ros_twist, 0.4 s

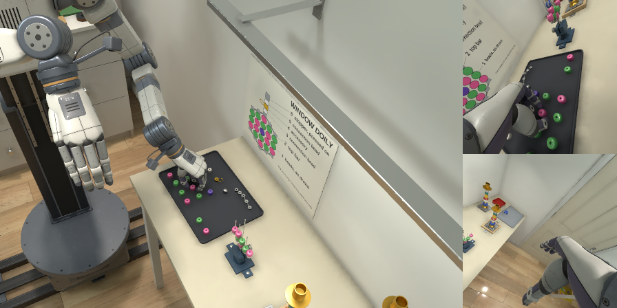R 618 91 494, 0 0 -100, 100 0 0, 96, tips 15 -12 123, 21 106 124, 4 106 125, -13 107 122, -28 104 102. L 420 371 20, 0 0 -100, -70 -72 0, 11, tips 15 -29 124, 15 -66 125, 7 -44 74, -10 -40 66, -22 -39 60. Camera 1181 33 1095, -57 35 -74, 47 88 6

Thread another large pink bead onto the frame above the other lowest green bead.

right_twist: {linear: {x: 0.000, y: 0.000, z: 0.000}, angular: {x: 0.00, y: 0.00, z: 0.00}}
right_gripper: {position: 0.096}
right_thumb: {thumb_x: 0.000, thumb_y: 0.000, thumb_z: 0.000}
right_index: {index_x: 0.000, index_y: 0.000, index_z: 0.000}
right_middle: {middle_x: 0.000, middle_y: 0.000, middle_z: 0.000}
right_ring: {ring_x: 0.000, ring_y: 0.000, ring_z: 0.000}
right_little: {little_x: 0.000, little_y: 0.000, little_z: 0.000}
left_twist: {linear: {x: 0.000, y: 0.000, z: 0.000}, angular: {x: 0.00, y: 0.00, z: 0.00}}
left_gripper: {position: 0.006}
left_thumb: {thumb_x: 0.000, thumb_y: 0.003, thumb_z: 0.000}
left_index: {index_x: 0.000, index_y: 0.003, index_z: 0.001}
left_middle: {middle_x: 0.000, middle_y: 0.000, middle_z: 0.000}
left_ring: {ring_x: 0.000, ring_y: 0.000, ring_z: 0.000}
left_little: {little_x: 0.000, little_y: 0.000, little_z: 0.000}
